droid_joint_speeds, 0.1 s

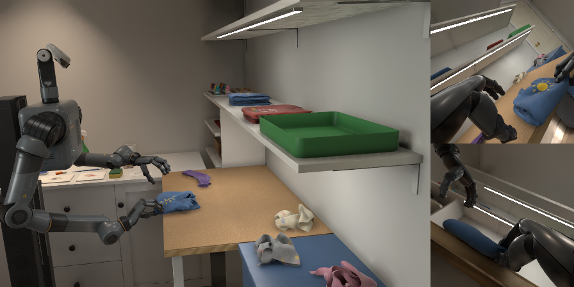R joints -26 15 -37 100 18 44 -20, 439 -74 847, 92 30 -26, 25 7 97, 3, tips 16 34 124, 24 54 126, 6 53 126, -13 48 122. L joints -25 40 -26 135 3 -18 18, 448 128 926, 53 -31 -79, -66 43 -62, 72, tips 17 -2 123, 28 -90 125, 6 -91 125, -17 -91 121. Torso joints 683. Base. Camera 463 -1634 1463, 14 97 -22, 99 -15 -4

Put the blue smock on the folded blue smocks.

[0.01, -0.01, 0.00, -0.01, 0.00, -0.01, 0.00, 1.00, 0.000, 0.000, 0.000, 0.000, 0.000, 0.000, 0.000, 0.000, 0.000, 0.000, 0.000, 0.000, -0.55, -0.75, -0.18, -0.36, -0.46, 1.00, -0.42, 0.24, 0.000, 0.000, 0.000, 0.000, 0.000, 0.000, 0.000, 0.000, 0.000, 0.000, 0.000, 0.000, 0.000, 0.000, 0.000, 0.00]
